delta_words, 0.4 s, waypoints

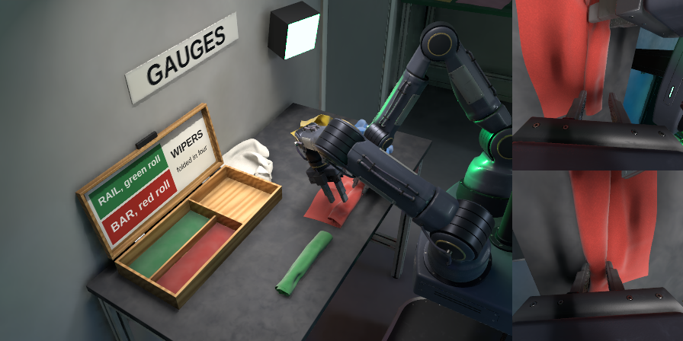R 276 1045 1219, -16 98 12, -81 -20 55, 28. L 188 1007 1125, 38 89 -26, 74 -46 -50, 39. Base. Camera 1068, -4 62 79, 100 7 0

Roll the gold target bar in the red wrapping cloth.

R left 5 down 1 away 2 tipnear 10 tipright 14 close 20 L right 7 up 4 near 5 tipaway 9 tipleft 14 B500500500
